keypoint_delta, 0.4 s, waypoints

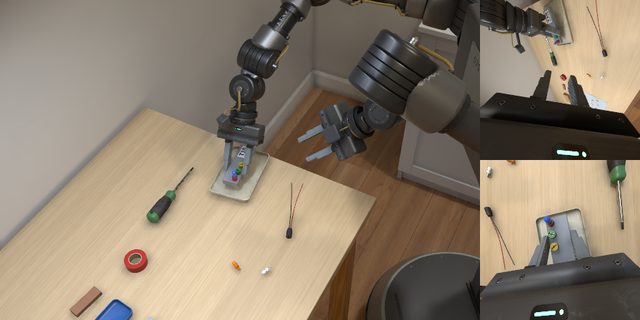R -104 1120 992, -20 83 -52, -92 1 38, 41. L 72 927 867, -71 68 20, 34 57 -75, 34. Camera 1172, -6 74 67, 100 8 0

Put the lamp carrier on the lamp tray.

R500508500489500504508500496 L500500500500501500500500500
